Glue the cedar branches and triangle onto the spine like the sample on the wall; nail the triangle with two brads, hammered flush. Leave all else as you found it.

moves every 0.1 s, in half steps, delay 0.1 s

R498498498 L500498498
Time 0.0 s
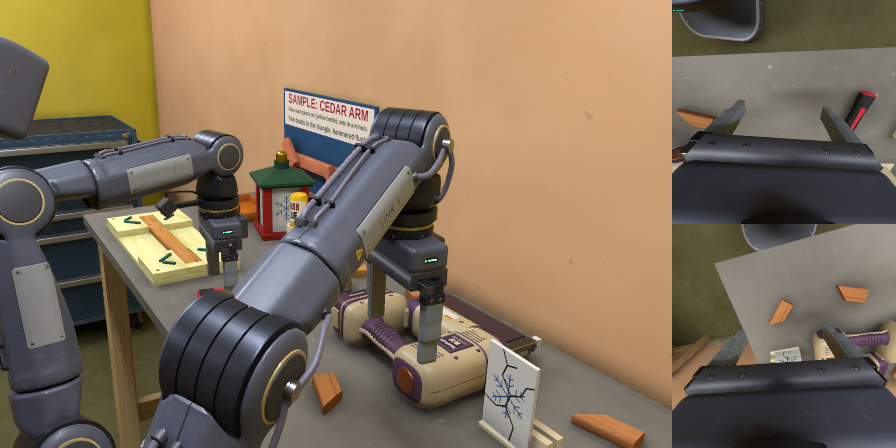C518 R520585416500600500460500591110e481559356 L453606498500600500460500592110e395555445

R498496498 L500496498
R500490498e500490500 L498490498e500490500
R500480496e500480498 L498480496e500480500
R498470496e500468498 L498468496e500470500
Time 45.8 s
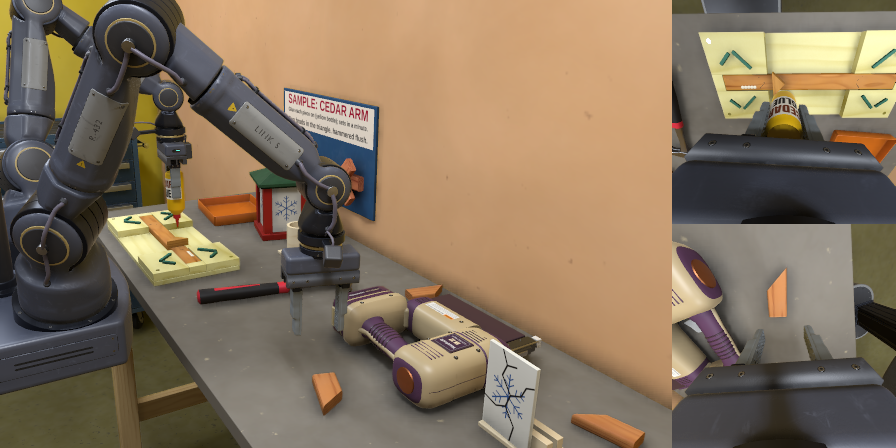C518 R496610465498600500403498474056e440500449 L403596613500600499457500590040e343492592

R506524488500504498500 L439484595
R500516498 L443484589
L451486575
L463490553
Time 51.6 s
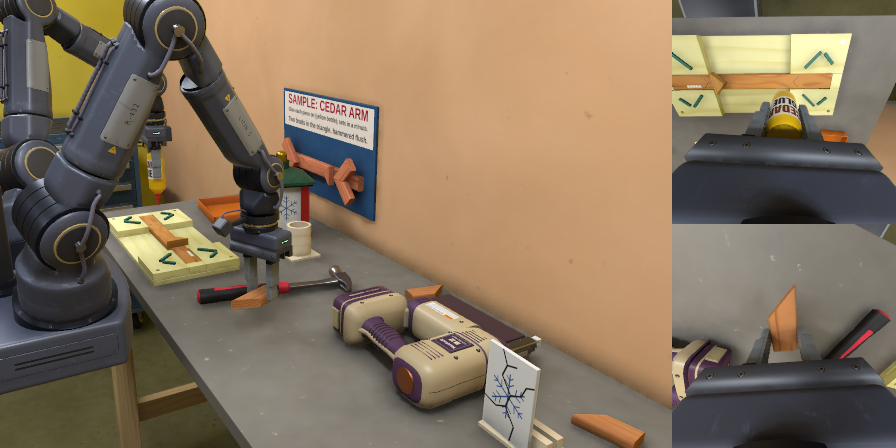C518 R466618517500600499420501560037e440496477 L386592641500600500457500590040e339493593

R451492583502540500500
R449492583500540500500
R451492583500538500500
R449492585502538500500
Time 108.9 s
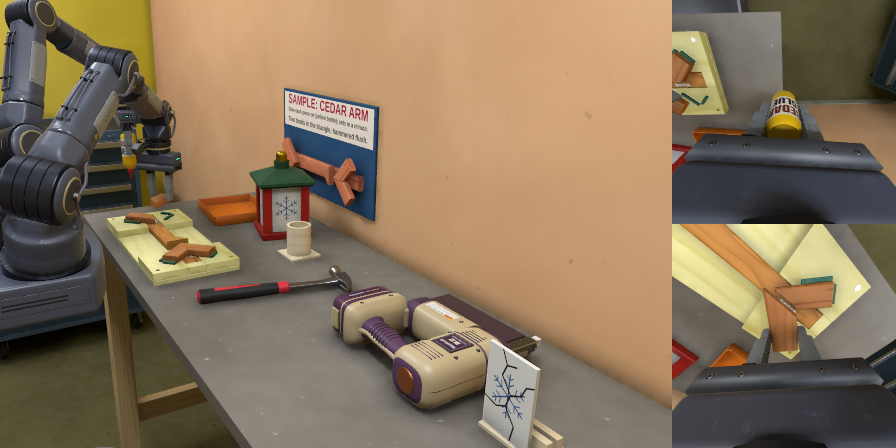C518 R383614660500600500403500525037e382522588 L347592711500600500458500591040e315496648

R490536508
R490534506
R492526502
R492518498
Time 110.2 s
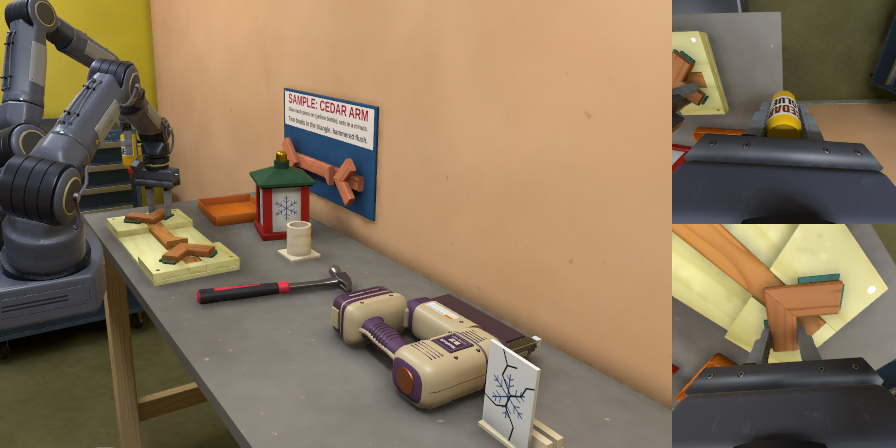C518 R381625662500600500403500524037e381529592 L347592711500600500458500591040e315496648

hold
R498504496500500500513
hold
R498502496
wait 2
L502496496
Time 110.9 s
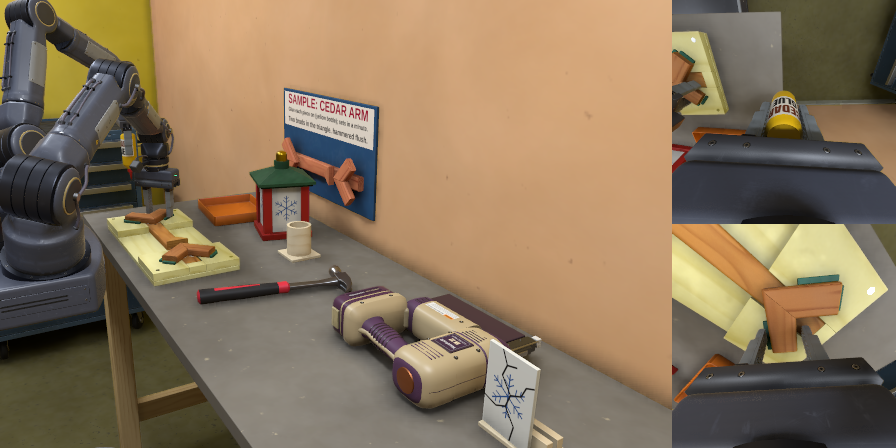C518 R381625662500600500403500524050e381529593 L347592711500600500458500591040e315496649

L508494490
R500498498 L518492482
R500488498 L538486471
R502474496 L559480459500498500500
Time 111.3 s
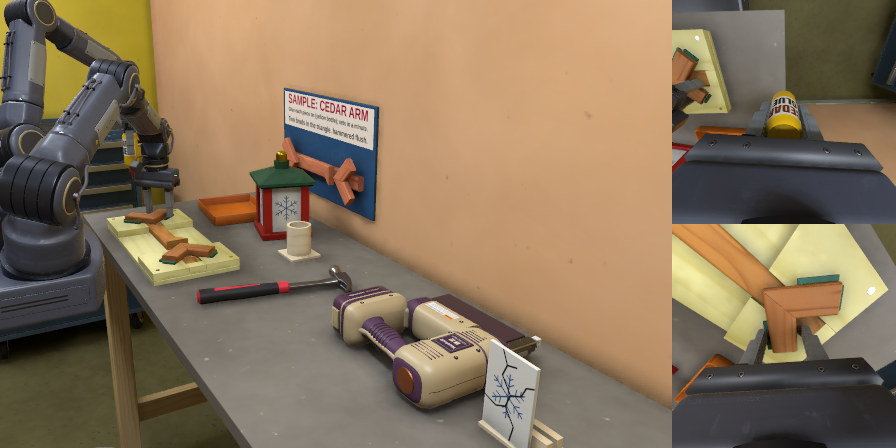C518 R381625662500600500403500524050e381529593 L349591709500600500458500591040e315496648

R510456484 L575474445
R522448468500496500526 L585472437500498500500
R545460445500492500500 L589470435500496500500
R563478423500488500500 L593470435
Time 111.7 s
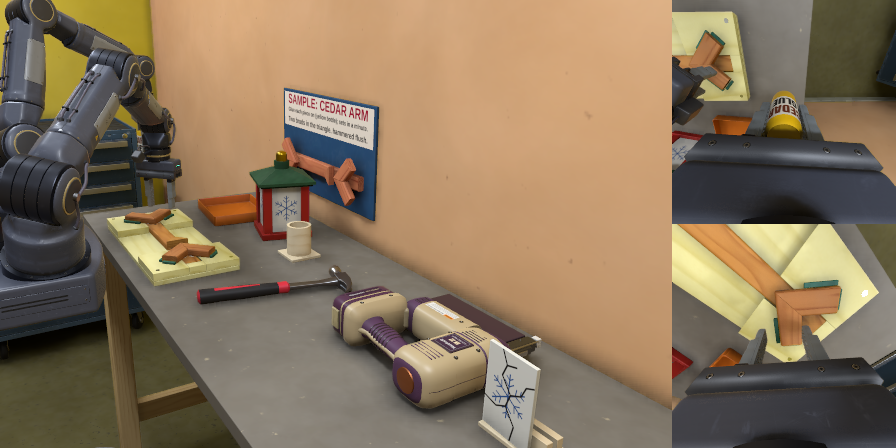C518 R384617658500600500402500522050e383524589 L365586698500600500456500590040e317495645

R571490413500486500500 L591472437500498498500
R573490409500486500500 L591472435500498498500
R573490411500488500500 L589472435500496500500
R573492411500488500500 L589470435
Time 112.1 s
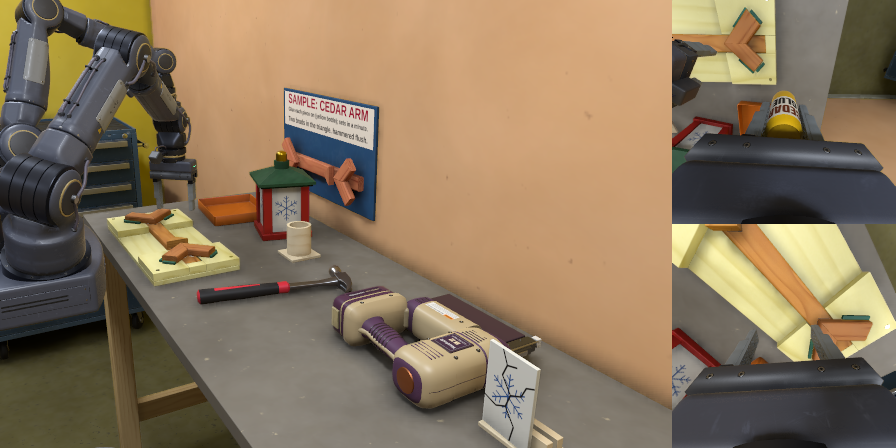C518 R399615641500600500401500513076e392513577 L384581686500600500455500589040e322494645

R573492411500486500500 L589470437500498500500
R573490409500486500500 L591470435500498498500
R573490409500486500500 L591472435500496498500
R573490411498488500500 L591472435
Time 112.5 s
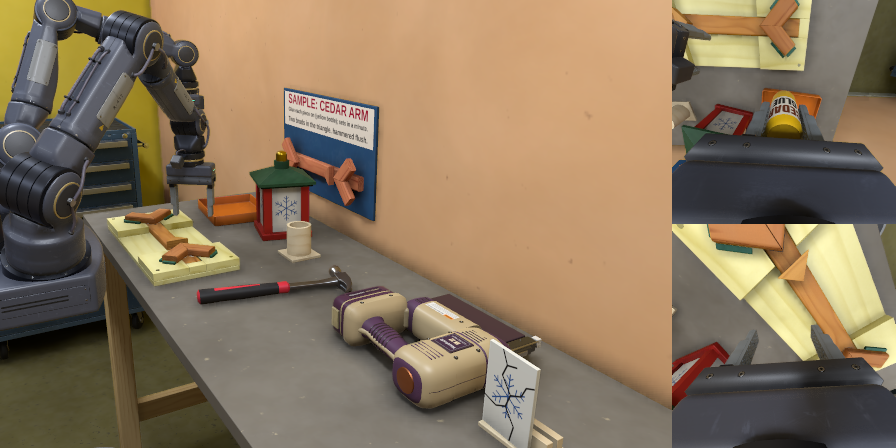C518 R414613623499600501400499503076e402506564 L403575673500600500453500588040e332495645

R573492411498488500500 L591472435500498500500
R573492411500488500500 L591472435500498500500
R573492411500486498500 L589472435500496498500
R571490413500486498500 L585472437
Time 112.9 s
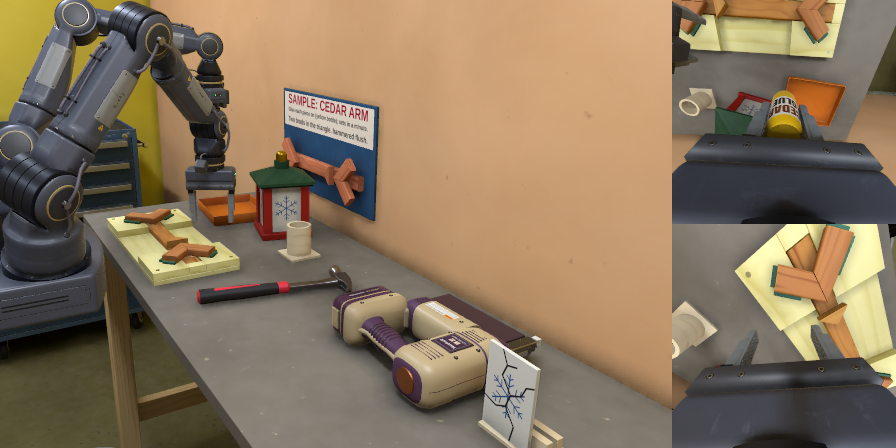C518 R430612605499600501400499494076e410502550 L422570660499600500451500587040e345498643

R571490411500488500500 L579474443
R571490413500488500500 L567480453500498500500
R571492411498488500500 L549484467
R573490411498486498500 L528490476
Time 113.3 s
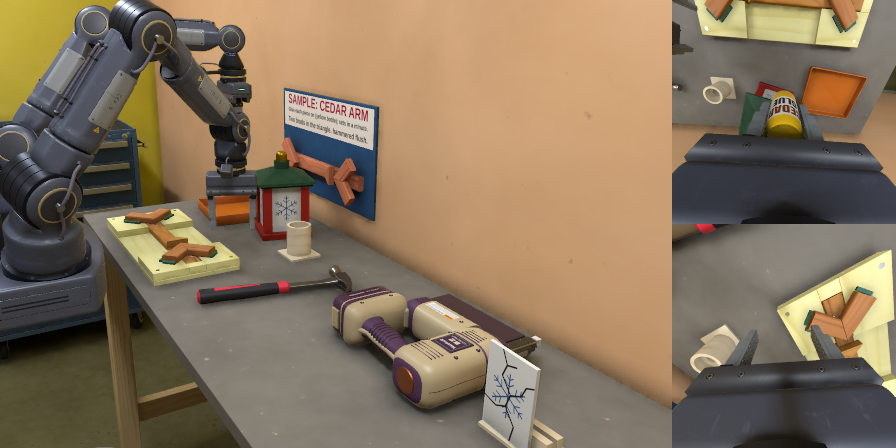C518 R445610587500600501401500485076e415500537 L438565650500600500450500586040e359503639

R571490413500486498500 L510494490
R569490415500488500500
R571492415500488500500
R573492413500486500500
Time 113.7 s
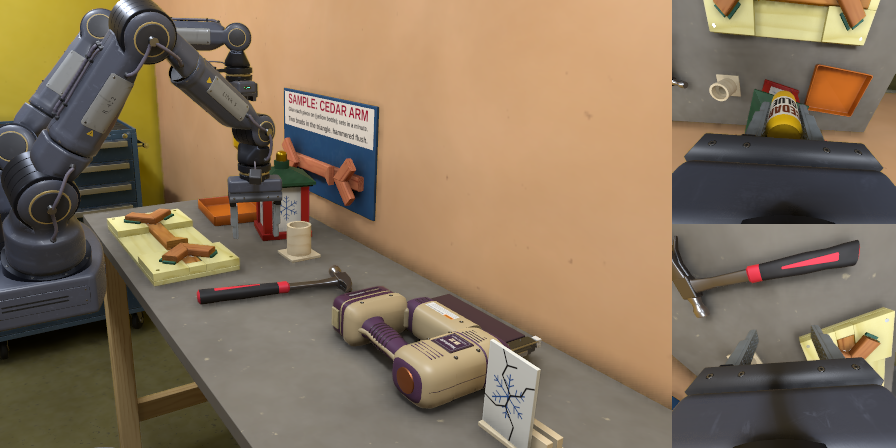C518 R460608570499600501403500476076e418501525 L440565648500600500449500586040e362504637

R573490411500486500500
R571490413500488498500
R571490415498488498500
R571492415498486498500
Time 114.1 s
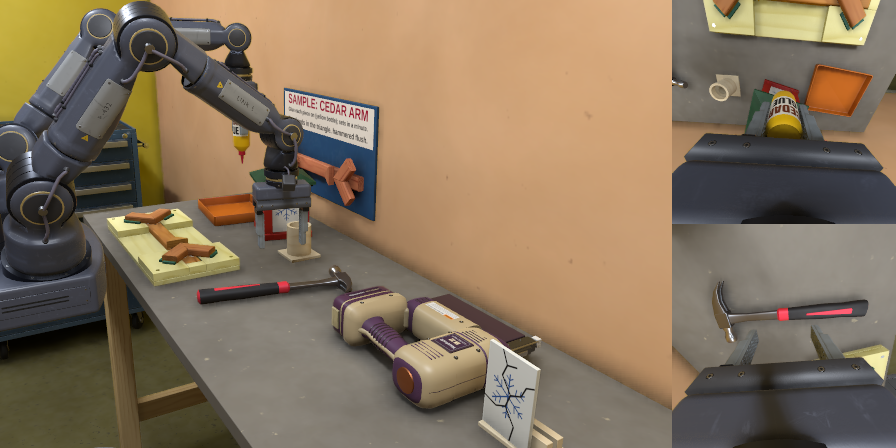C518 R476607552500600501406500467076e422503516 L440565648500600500449500586040e362504637

R571492413500486500500 L498498500
R569492413500488500500
R561490425500490498500
R553492435500490498500
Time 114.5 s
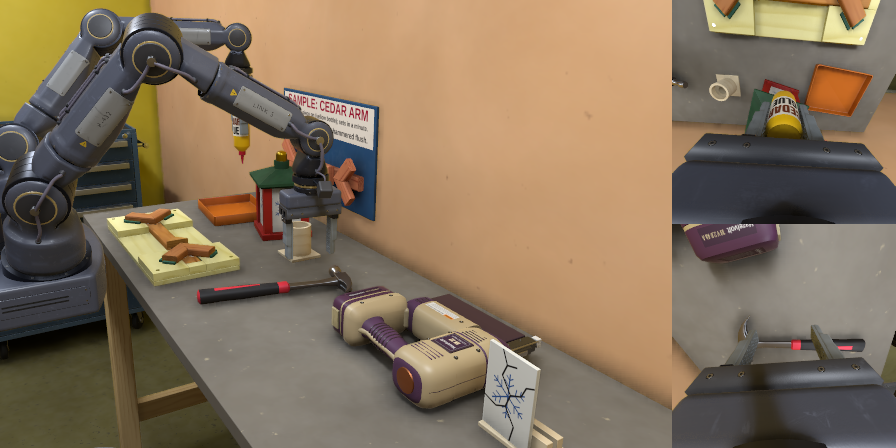C518 R491605534499600501409500458076e426508510 L440565648500600500449500586040e362505637

R539494455500492500500
R522496472
R508496488498498498500
hold
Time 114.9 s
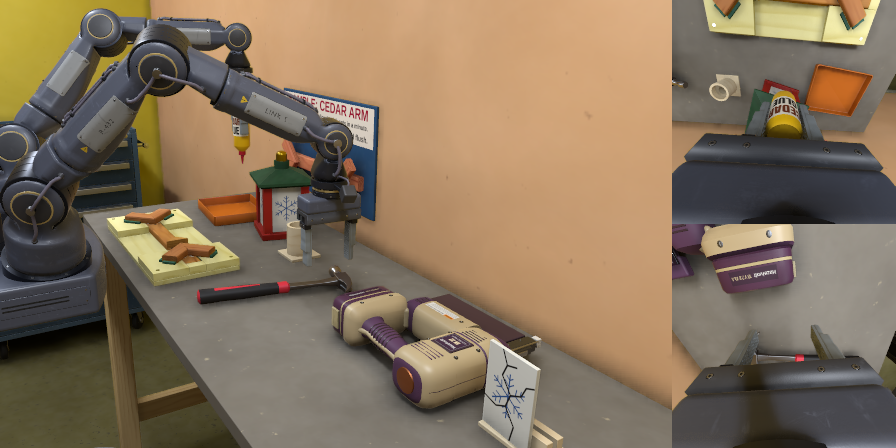C518 R498605526499600501411500454076e430512507 L441565648500600500449500586040e362505637

hold
R498498502500500500500
hold
hold
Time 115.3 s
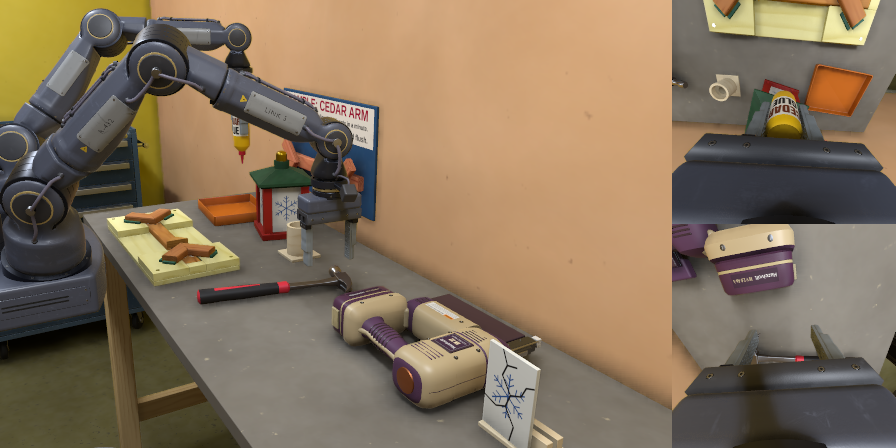C518 R499604525500600500411500454076e430512507 L440565648500600500449500586040e362505637

hold
hold
L496498502
R496498502 L494498504
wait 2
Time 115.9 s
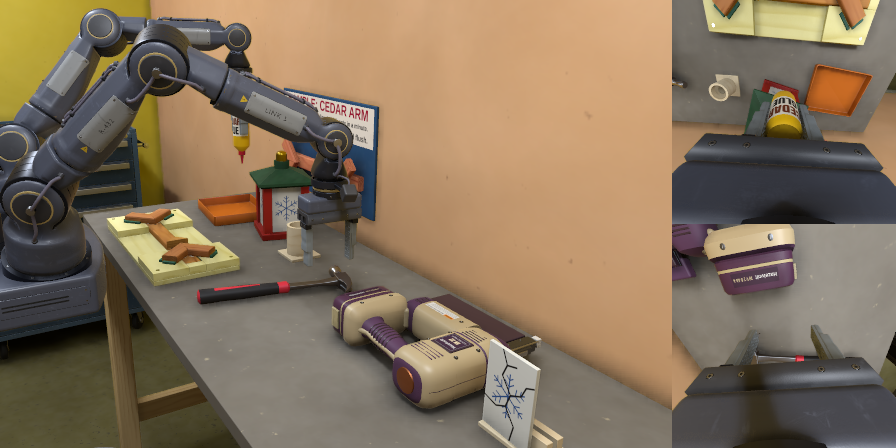C518 R498604526500600500411500454076e430512507 L440565648500600500449500586040e362504637

R498496502
hold
B500498500
B500489500
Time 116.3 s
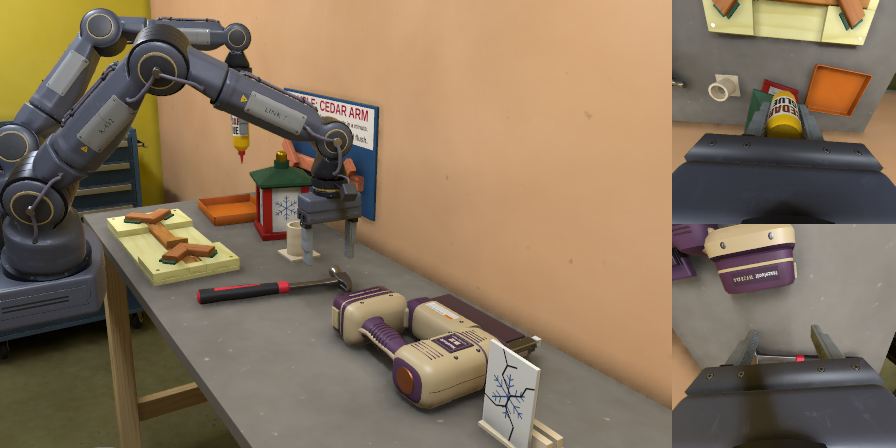C518 R498604526500600500411500454076e430512507 L440565648500600500449500586040e362504637

B500474501
B500459501
B500449501
L500498494502500500500 B499440501
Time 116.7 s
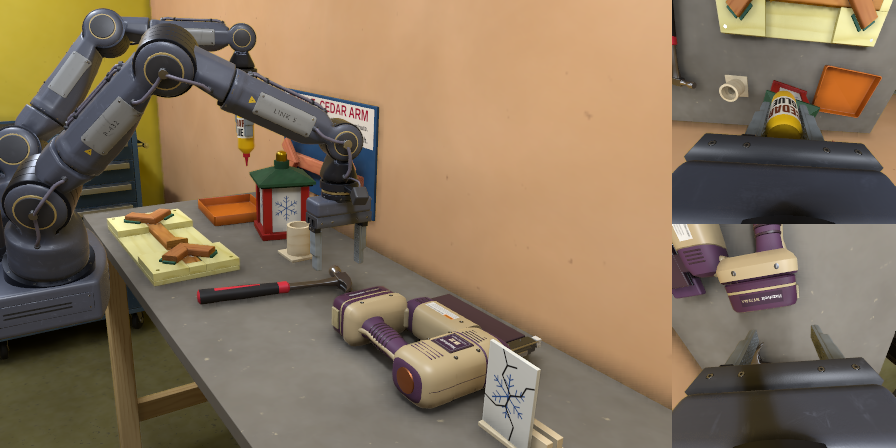C518 R504604516500600500411500454076e435512499 L446565639500600499449500586040e367504630

B499436501
B500437501
B500440501
B500447501
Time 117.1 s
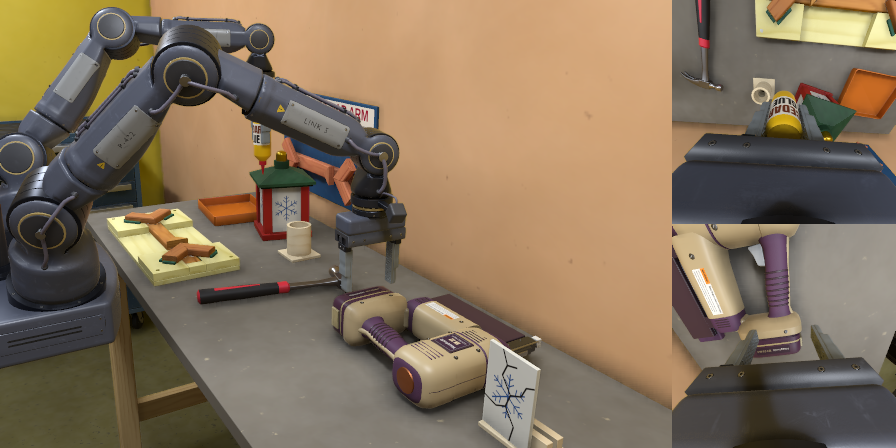C518 R518604494500600500411500453076e447512478 L459565616500600500449500586040e379504608

B500459501
B500471500
B500486500
hold
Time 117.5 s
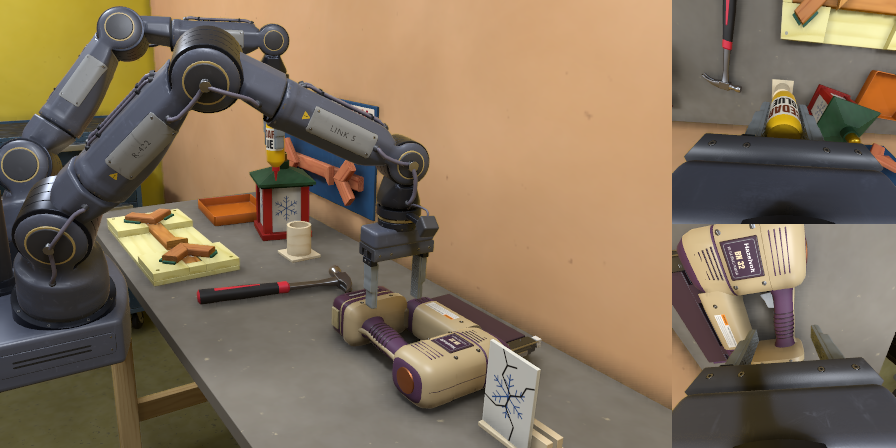C518 R526604481500600500412500453076e457511463 L467565603500600500449500586040e388504593

hold
hold
hold
hold
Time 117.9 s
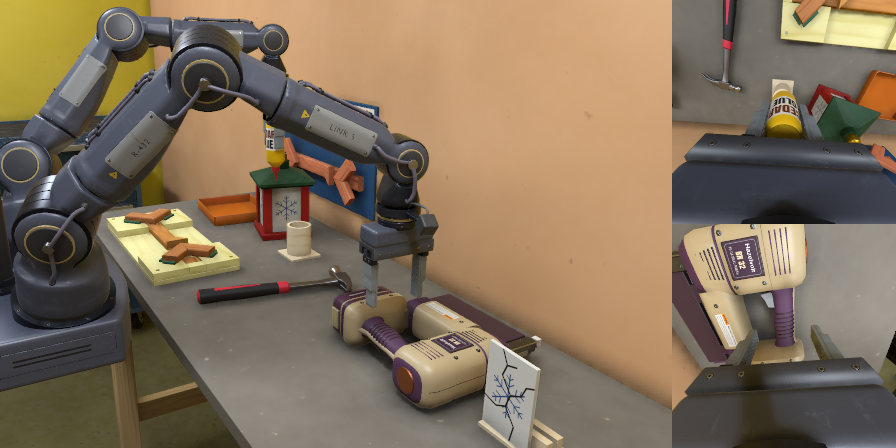C518 R525604482500600500412500453076e457511462 L466565603500600500449500586040e388504592

hold
hold
L502506504
L508518508
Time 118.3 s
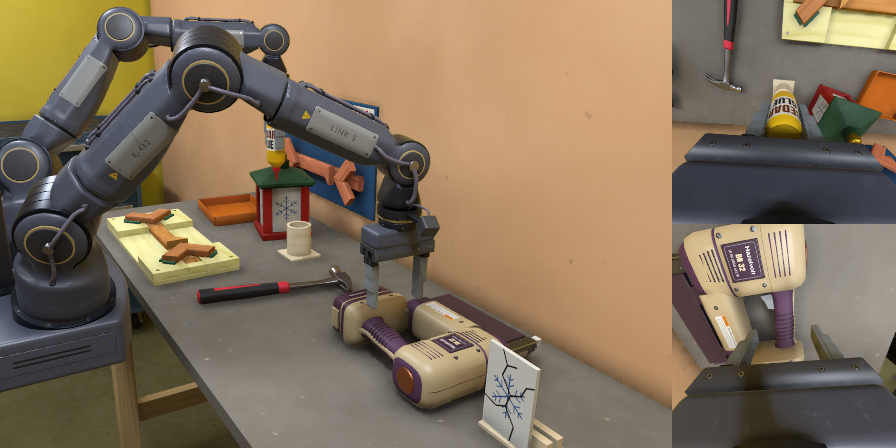C518 R526604481500600500412500453076e457512462 L467565603500600500449500586040e389504592

L520536516
L530552524
L542568531
L546580533500498498500
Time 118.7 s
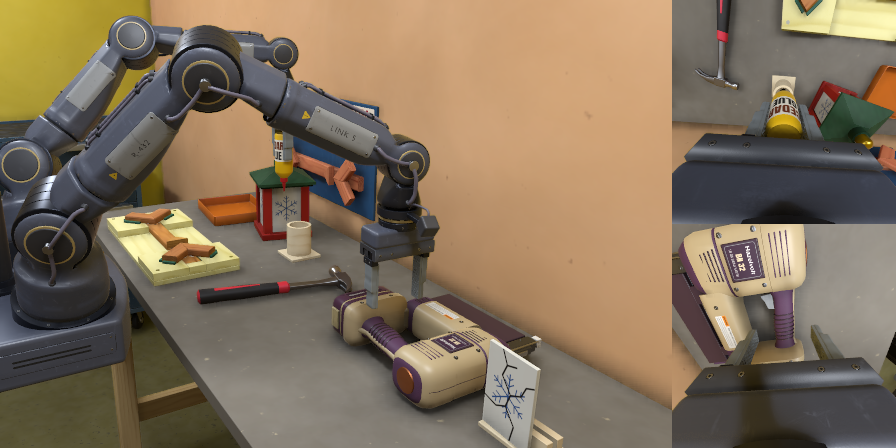C518 R526604481500600500412500453076e457512462 L472574607500600500449500586040e393509593

L536592527
L524596518
L510592510500500500500
L502578504
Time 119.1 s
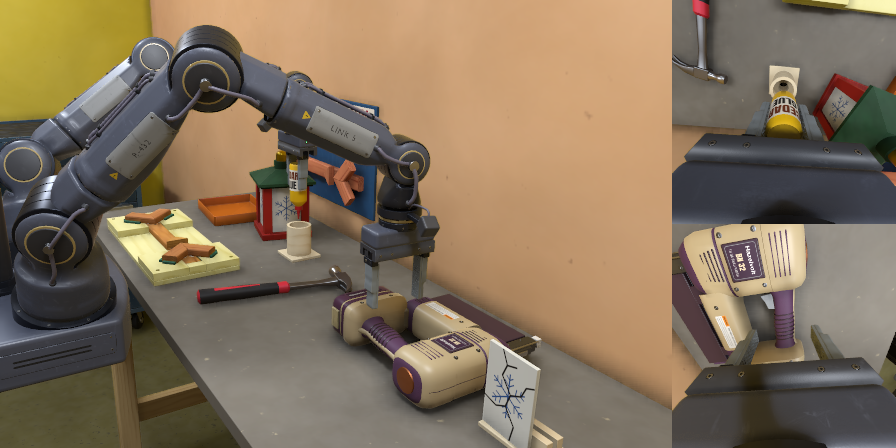C518 R526604481500600500412500453076e457512462 L479593612500600500448500586040e402519596

L498568502
L496558500
L496542500
L496528500
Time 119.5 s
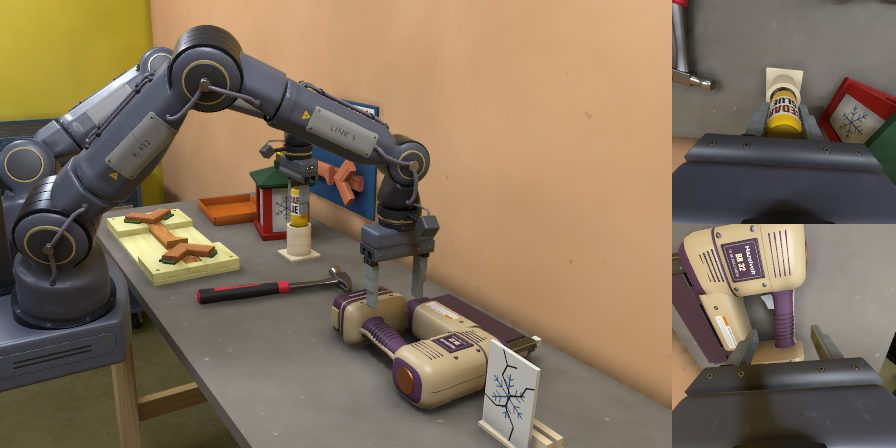C518 R526604481500600500412500453076e457512462 L479607612500600500448500585040e406524597

L498512500
hold
L498502502
hold
R498500500
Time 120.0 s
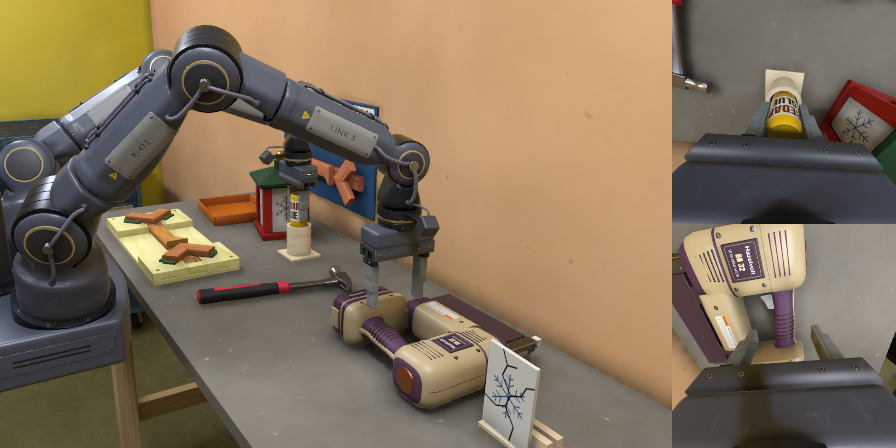C518 R526604481500600500412500453076e457512462 L479609612500600500448500585040e406525598

R498510502
R498524504
R498546506
R500562508
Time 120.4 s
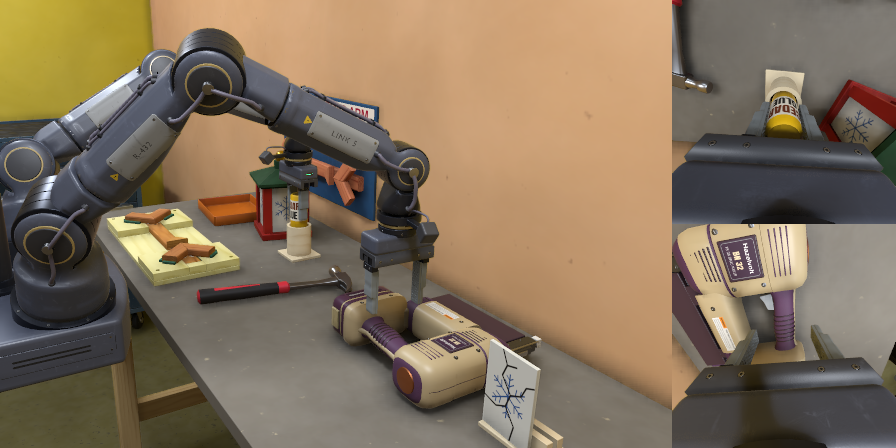C518 R526608482500600500412500453076e458513462 L479609612500600500448500585040e406525598

R500572506500502500500
R498576506
R496568504
R496556502
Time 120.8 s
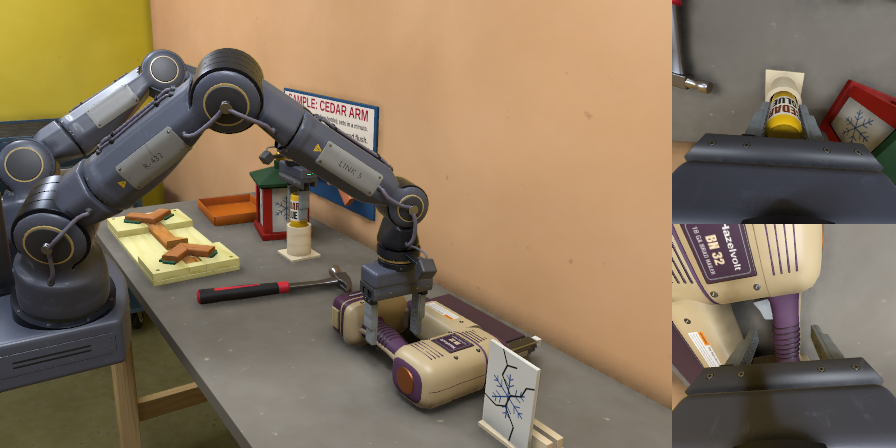C518 R526623483499600500411500454076e463519463 L479609612500600500448500585040e406525598

R498540500
R498530500
R498516500
R498504500
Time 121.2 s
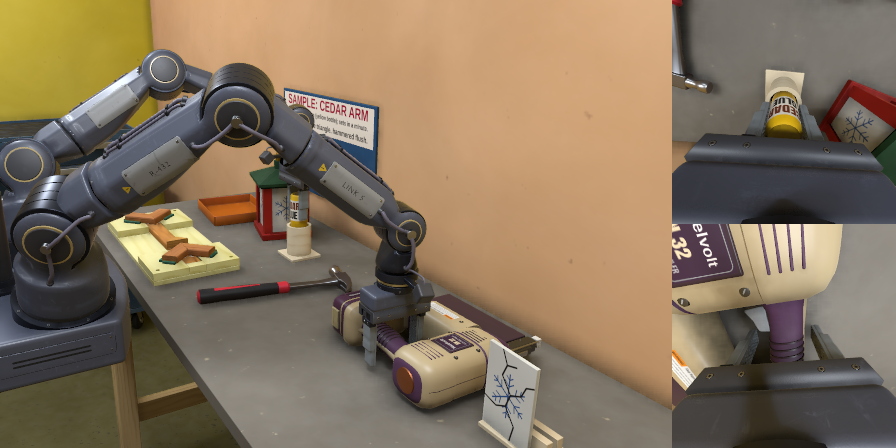C518 R526632483500600500411500454076e467524464 L479609612500600500448500585040e406525598

hold
R498496502500500498460
R498496502500500498460
R498498502500500500460
hold
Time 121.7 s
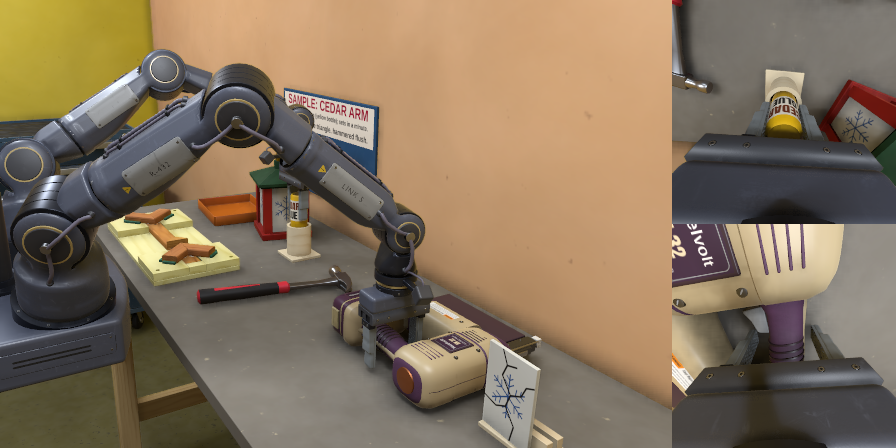C518 R526632483500600500411500454076e467524464 L479609612500600500448500585040e406525598

R498498500
R498498500500500500460
R500496500500500498460
R500496500500500498490
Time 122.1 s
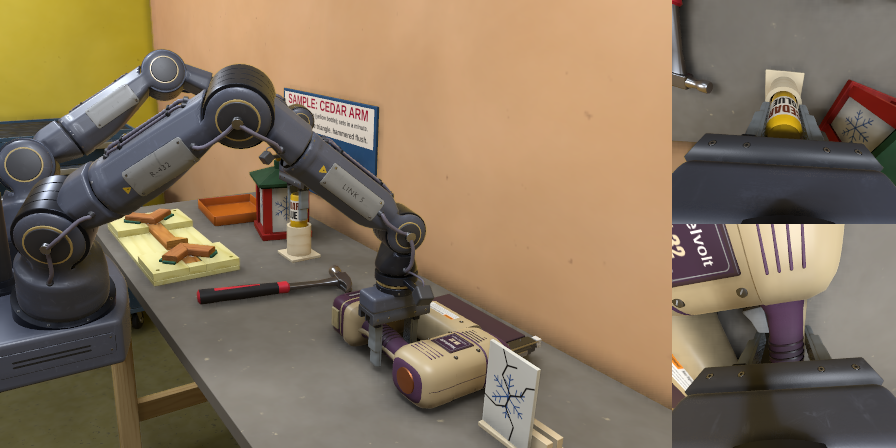C518 R526632483500600500411500454054e467524464 L479609612500600500448500585040e406525598

R500496500500500498490
R498496500500500498490
hold
hold
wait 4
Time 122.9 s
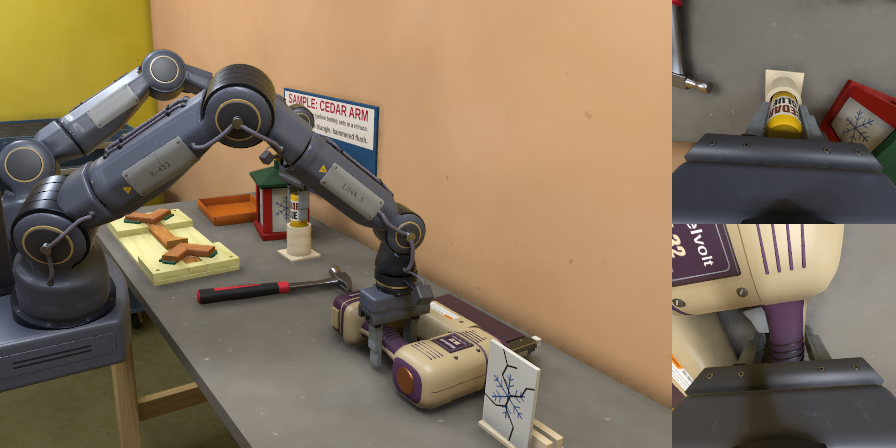C518 R526632483500600500411500454054e467524464 L479609612500600500448500585040e406525598

hold
hold
L498498500
hold
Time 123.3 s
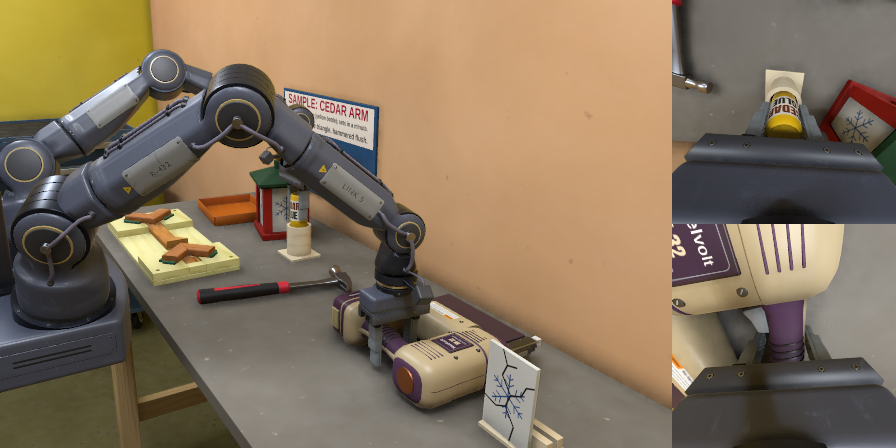C518 R526632483500600500411500454054e467524464 L479609612500600500448500585040e406525598

hold
hold
hold
hold
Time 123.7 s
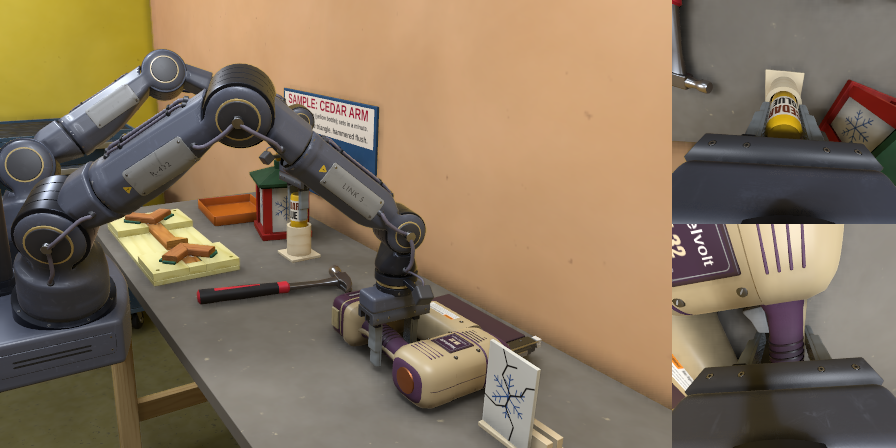C518 R526632483500600500411500454054e467524464 L479609612500600500448500585040e406525598

hold
hold
R500492502498500502500 L496498500500500500520
R500486502496500508500
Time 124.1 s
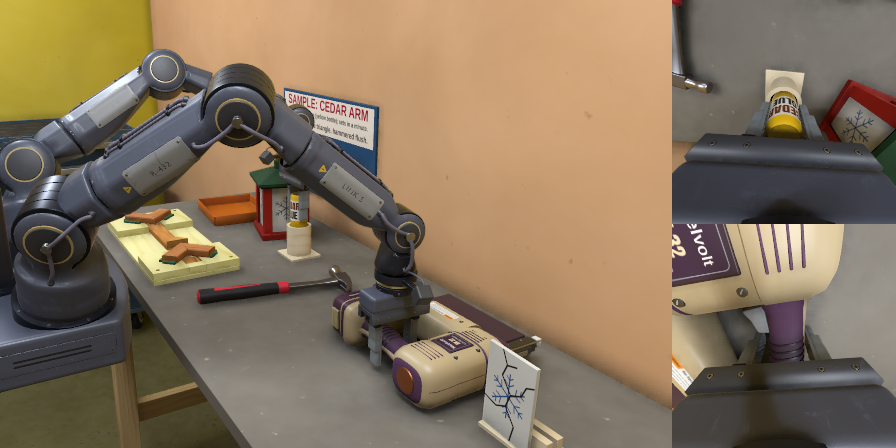C518 R526632483500600500411500454054e467524464 L479609612500600500448500585040e406525598

R502474502490500516500
R504462502488500524500
R504448502486500528500
R496438502486502526500
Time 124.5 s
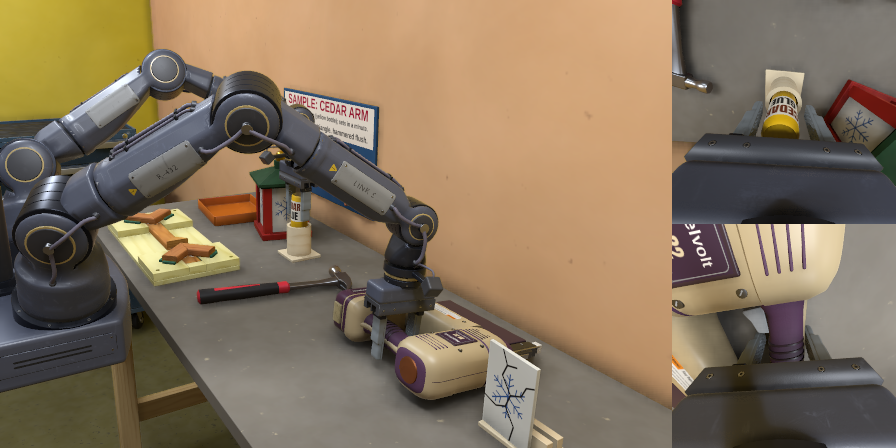C518 R526629483488599492412486454054e470527469 L479609612499600500448500585060e406525598

R468440496486506522500
R436450487490512516500
R418444489494516514500 L496490502
R418446501496522512500 L498478502500500498500
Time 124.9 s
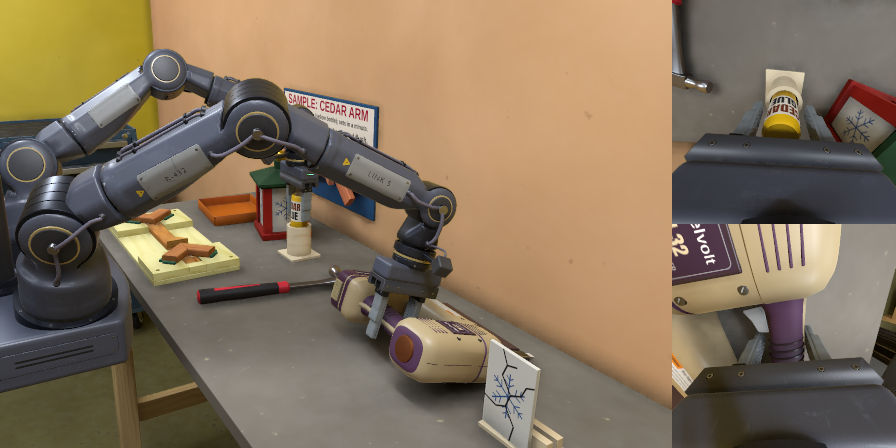C518 R521621482472595484414467460054e470528472 L479609612499600500448500585060e406525598

R426454519496528510500 L498456502
R428460529496534508500 L494434504498500498500
R437462537498536508500 L480418506490502496500
R447466543500536506500 L464416509480506494526
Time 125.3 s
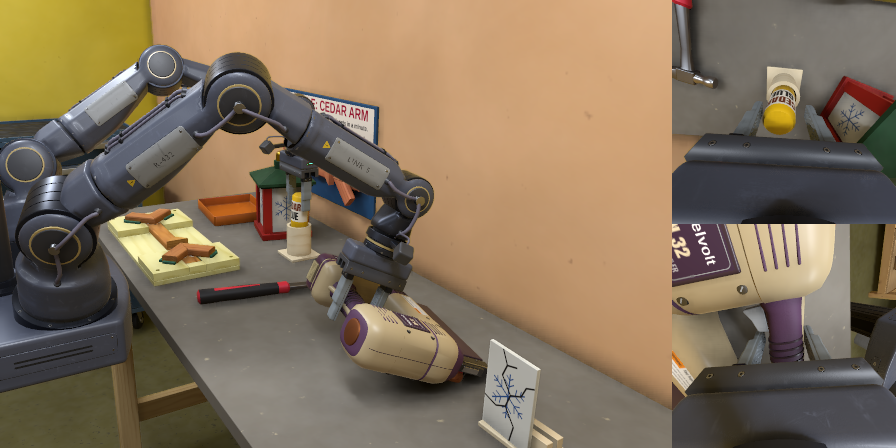C518 R505614484460590486412458478054e464519471 L479601612500600500448500585060e404522597

R457472547500538504500 L450434515472508490500
R463472553500538504500 L442456517466508487500
R469488556500538504500 L440470517464508487500
R479476556502538502500 L440474517464508487500
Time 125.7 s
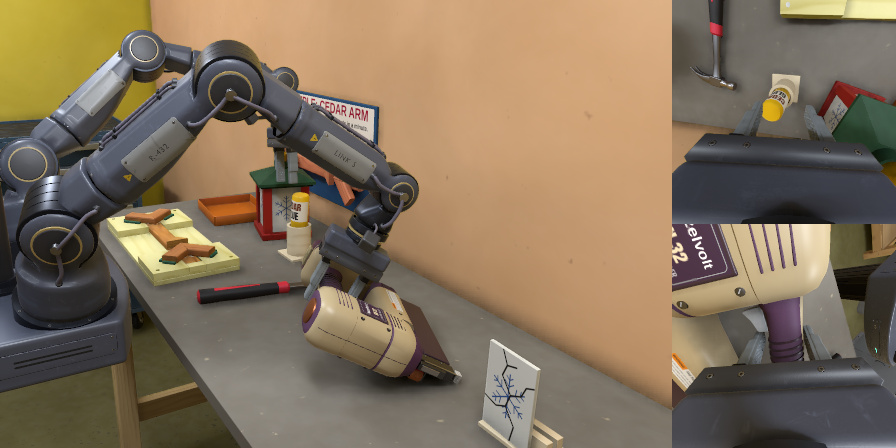C518 R496611493452588496412452501054e462516471 L471588615506598482453519586060e392515604

R487472556502538502500 L440476517464510487500
R493468556502538504500 L438474517466510485500
R501480554500538502500 L438474517466508485500
R507478554500538502500 L438472517466508485500
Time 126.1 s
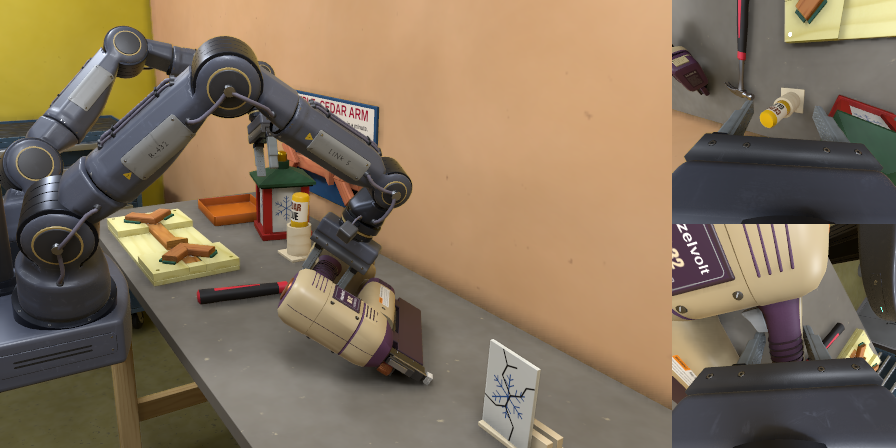C518 R492609504449586510418449524054e461515473 L459583618513590458462544581086e379514614

R513478552500538502500 L438472519464508485500
R517478550500538502500 L440472519464508485500
R521480546500538502500 L438472519464506485500
R525480544500538502500 L440472519466506483500
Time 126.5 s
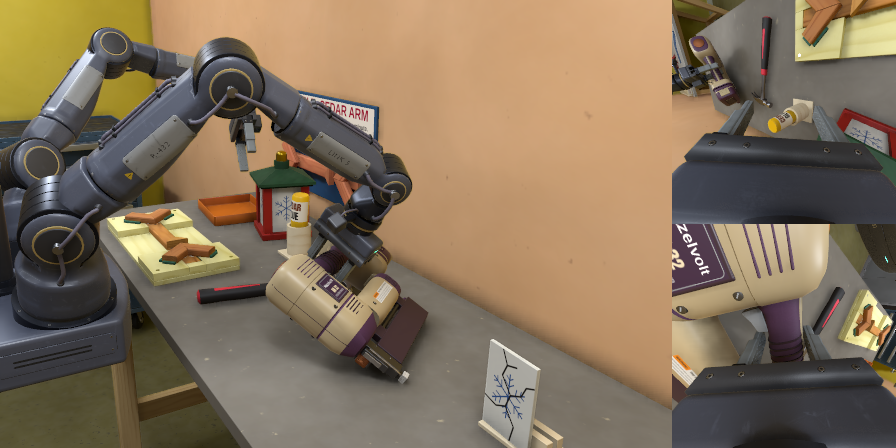C518 R494607515451584524428446544054e462516474 L447577622520575436472566569086e369516621

R529478540500538504500 L436470519466506481500
R533478537500538504500 L438470519466506483500
R538478533500540502500 L436468521466506483500
R540480529500540502500 L440468521466504481500
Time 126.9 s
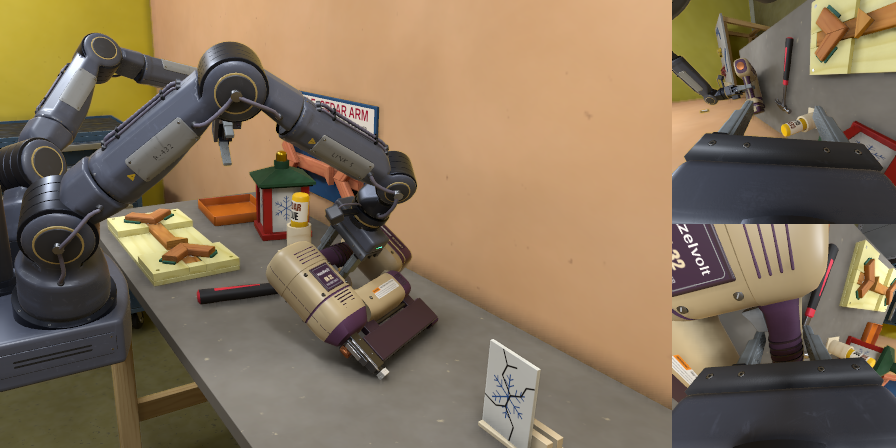C518 R500605524456582537444443559054e463517475 L435571626525555420483584552086e360519626

R544478525502540504500 L438468521466504481500
R544480521502538504500 L438468521466504481500
R548480519502540504500 L436468521466504481500
R546480515502538504500 L440470519466504481500e451554533
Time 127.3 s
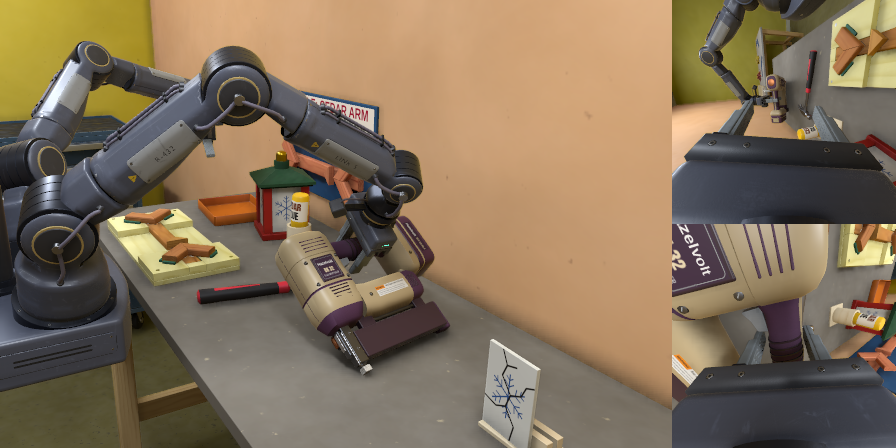C518 R508604530466580550462440570054e464518475 L423565630528531409496595531086e352524631

R546478509502538502500 L446472517468504484500e429584545
R544478503502538502500 L450476519472502486500e419608547
R546478499504538502500 L458478515480502488500e437598535
R548480495502538504500 L470484510486500492500e458578521
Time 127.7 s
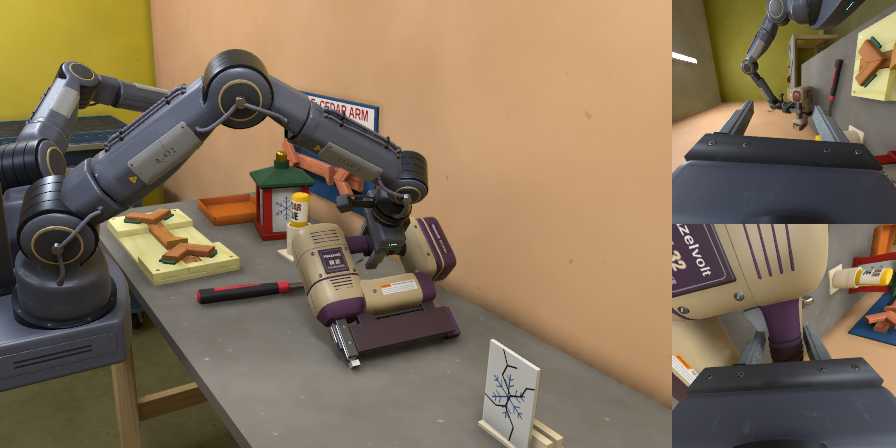C518 R518602533479578559482437576054e465519475 L412559634528507404508599510086e339538638

R548478491504538504500 L486490502492500496500e484542510
R546474487508536506500 L494496500e500520506
R536460477518530506500
R523448464526522506500
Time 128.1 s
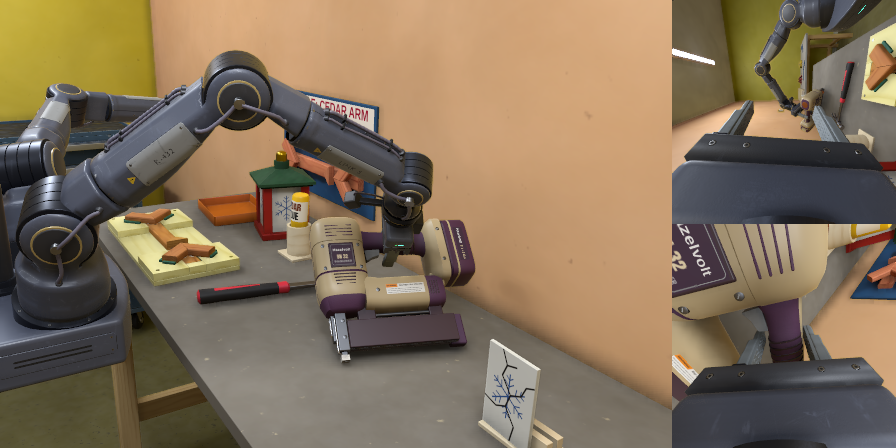C518 R528600533493575566502434575054e465520473 L408558636528500404512599503086e333548641

R507442454532514506500 L496498496
R499440452534508509500
R495444450536506509500
R495448446538504509500
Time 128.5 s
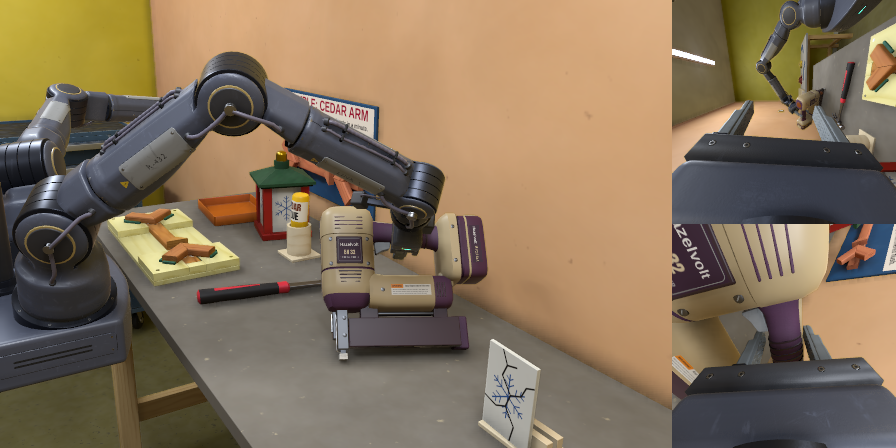C518 R531592525498559580510420559054e464520463 L408557636528500404512599503086e332548641

R495452442536502509500
R495454438538502509500
R495456440536502507500
R493452442536502507500
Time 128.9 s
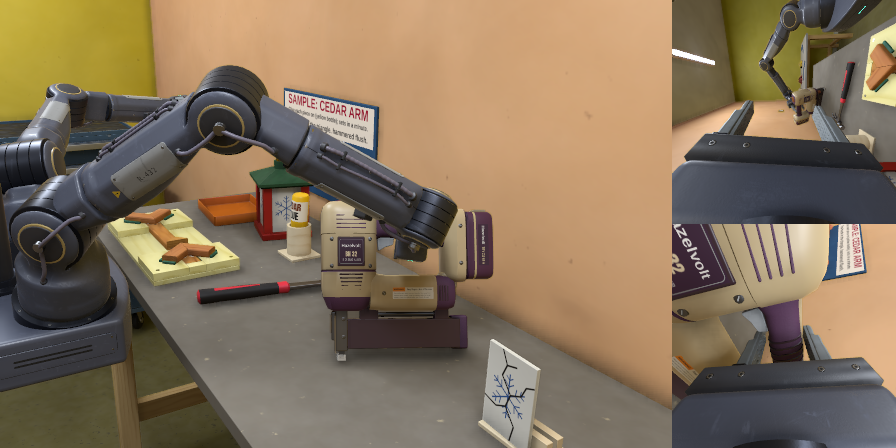C518 R532584513497536593512408536054e465524451 L408557636528500404512599503086e332548641

R493438452532500506500
R495422462528500504500
R496432478518498500500
R496458492
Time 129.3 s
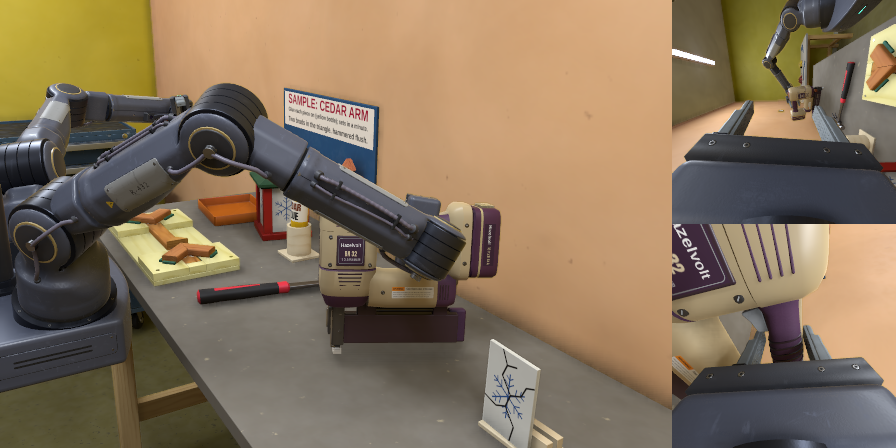C518 R532576502497514599515402515054e464529444 L408557636528500404512599503086e333548641

hold
hold
R472478528502500502500
R447470555502498502500
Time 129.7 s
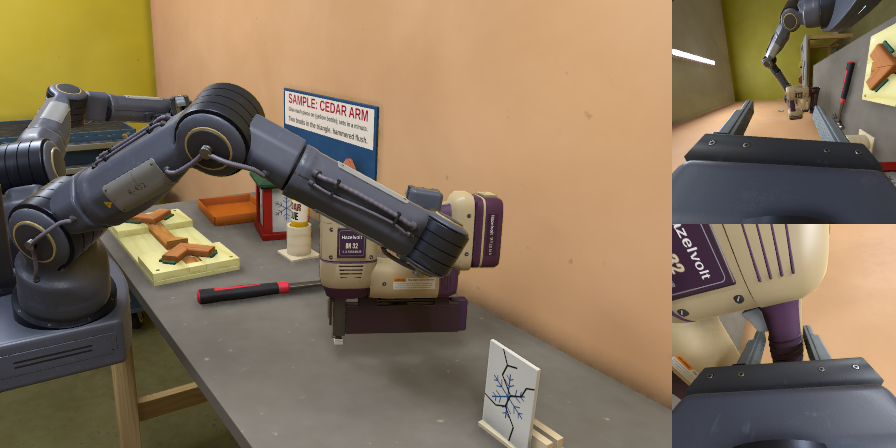C518 R532572501496511599514402511054e464528443 L408557636528500404512599503086e333548641

R429464573504494500500
R427468575502492500500e478458522 L494500502500500498500
R431472569502492500500e480462522
R431474567502494500500e480466520
